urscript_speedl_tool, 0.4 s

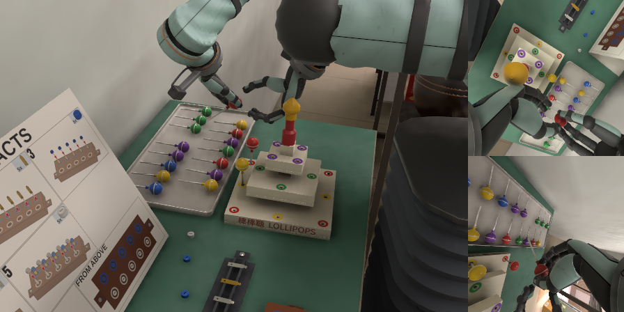R 7 422 853, 66 75 7, -34 21 92, 18, tips 12 23 104, 20 54 105, 5 54 105. L 42 415 841, -85 33 40, -29 -94 17, 32, tips 13 -17 104, 20 -61 105, 5 -62 105. Base. Camera 1398, 1 54 84, 100 -2 0

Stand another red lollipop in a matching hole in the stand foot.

speedl(in_tool([0.003, -0.002, 0.000, 0.00, 0.00, -0.01]), a=5) # right
rq_move(245) # right
set_thumb([0.000, 0.000, 0.000]) # right
set_index([0.000, 0.000, 0.000]) # right
set_middle([0.000, 0.000, 0.000]) # right
speedl(in_tool([0.005, -0.001, 0.060, -0.06, -0.12, -0.04]), a=5) # left
rq_move(164) # left
set_thumb([0.002, -0.007, 0.000]) # left
set_index([0.000, 0.003, 0.000]) # left
set_middle([0.000, 0.004, 0.000]) # left
set_base([0.000, 0.000, 0.000])
